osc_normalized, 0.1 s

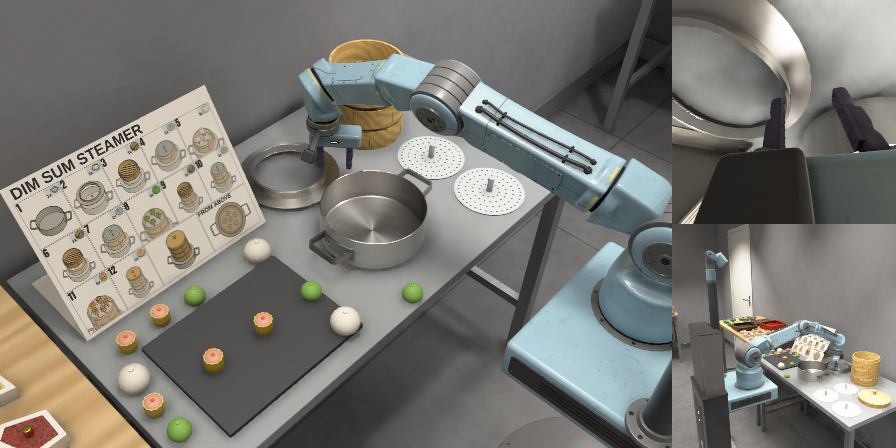R 754 51 52, 0 1 -100, -77 -64 0, 48. Base. Camera -120 917 1085, 49 -51 -70, -72 -70 1

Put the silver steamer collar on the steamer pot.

[0.004, -0.004, -0.025, 0.000, 0.000, 0.000, -0.33, 0.000, 0.000, 0.000]
